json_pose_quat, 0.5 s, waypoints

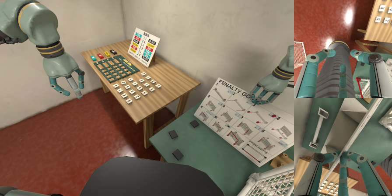R 578 -466 273, 0 -1 -100, -71 71 -1, 1, tips 0 -14 146, 6 3 145, -4 3 147. L 404 326 398, 0 0 -100, 99 -16 0, 44, tips 0 30 147, 26 -15 147, -26 -15 147. Base. Head 8 46. Camera 106 10 714, 68 10 -72, 14 -99 0
{"right": {"position": [0.578, -0.466, 0.273], "rotation": [0.001, -0.383, 0.924, -0.003], "gripper": 0.001, "thumb": [0.000, -0.014, 0.146], "index": [0.006, 0.003, 0.145], "middle": [-0.004, 0.003, 0.147]}, "left": {"position": [0.404, 0.326, 0.398], "rotation": [0.000, -0.761, -0.649, 0.002], "gripper": 0.044, "thumb": [0.000, 0.030, 0.147], "index": [0.026, -0.015, 0.147], "middle": [-0.026, -0.015, 0.147]}, "base": [0.000, 0.000, 0.000], "head": [0.138, 0.803]}

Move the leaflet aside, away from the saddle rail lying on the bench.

{"right": {"position": [0.537, -0.426, 0.313], "gripper": 0.010, "thumb": [0.000, 0.003, 0.137], "index": [-0.013, -0.008, 0.131], "middle": [0.018, -0.011, 0.129]}, "left": {"thumb": [0.000, 0.031, 0.147], "index": [0.026, -0.016, 0.146]}}
